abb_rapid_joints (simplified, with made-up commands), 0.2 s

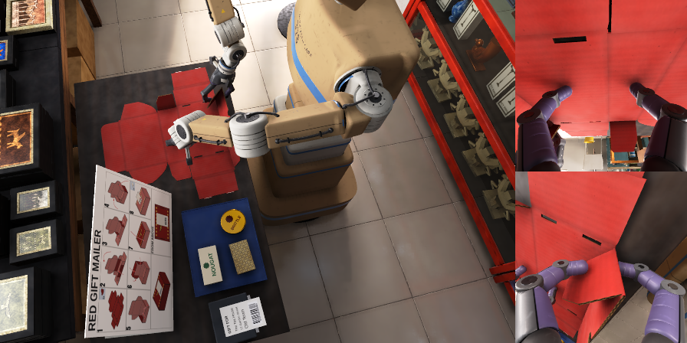R joints 96 6 -124 113 -52 -32 -7, 369 -84 21, 35 16 -92, -88 -28 -38, 30, tips 0 -24 130, 0 23 130. L joints 92 4 -130 59 -30 28 -18, 492 56 18, 1 -41 -91, 100 2 0, 76, tips 0 46 146, 0 -47 146. Torso joints 406. Base. Camera 441 700 1191, -13 -38 -92, -97 23 4
T_ROB_R: MoveAbsJ [96.1,6.4,-124.1,112.9,-52.3,-31.9,-7.5], v10, fine, tool0;
T_ROB_R: g_MoveTo 30.1;
T_ROB_R: Set_thumb [0.0,-23.7,130.1];
T_ROB_R: Set_index [0.0,23.0,130.4];
T_ROB_L: MoveAbsJ [92.1,3.9,-129.5,58.6,-30.1,28.2,-18.3], v10, fine, tool0;
T_ROB_L: g_MoveTo 76.4;
T_ROB_L: Set_thumb [0.0,46.1,145.8];
T_ROB_L: Set_index [0.0,-46.9,145.6];
Set_torso [405.6];
Set_base [0.0,0.0,0.0];

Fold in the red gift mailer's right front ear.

T_ROB_R: MoveAbsJ [98.2,1.6,-126.7,112.2,-50.7,-30.9,-24.4], v100, fine, tool0;
T_ROB_R: g_MoveTo 29.7;
T_ROB_R: Set_thumb [0.0,-23.9,130.2];
T_ROB_R: Set_index [0.0,22.9,130.7];
T_ROB_L: MoveAbsJ [91.2,3.6,-129.9,58.1,-29.8,27.8,-18.6], v30, fine, tool0;
T_ROB_L: g_MoveTo 74.9;
T_ROB_L: Set_thumb [0.0,45.8,146.4];
T_ROB_L: Set_index [0.0,-45.3,146.7];
